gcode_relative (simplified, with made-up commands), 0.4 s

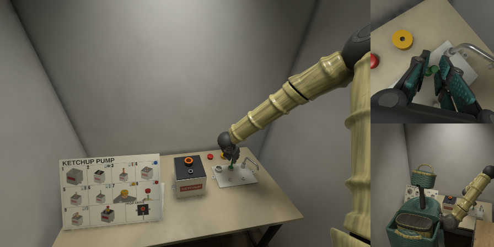R 686 -383 104, 31 -44 -84, -82 -58 0, 20. Camera 139 -14 694, 85 -13 -51, -15 -99 0

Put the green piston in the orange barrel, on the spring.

G91 G1 X0.2 Y0.5 Z2.5 A0.0 B0.0 C0.0 S0.0
